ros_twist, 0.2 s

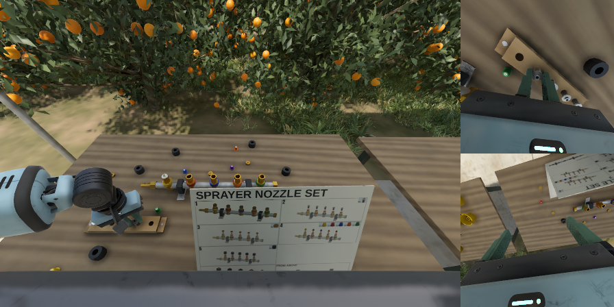R 348 -414 468, 0 0 -100, 0 100 0, 110. L 346 318 47, 0 0 -100, -47 88 0, 20. Base. Camera 153 0 568, 69 0 -72, 0 -100 0

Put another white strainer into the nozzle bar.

right_twist: {linear: {x: 0.000, y: 0.000, z: 0.000}, angular: {x: 0.00, y: 0.00, z: 0.00}}
right_gripper: {position: 0.110}
left_twist: {linear: {x: 0.009, y: -0.010, z: 0.110}, angular: {x: 0.00, y: 0.00, z: -0.06}}
left_gripper: {position: 0.000}
cmd_vel: {linear: {x: 0.000, y: 0.000}, angular: {z: 0.00}}
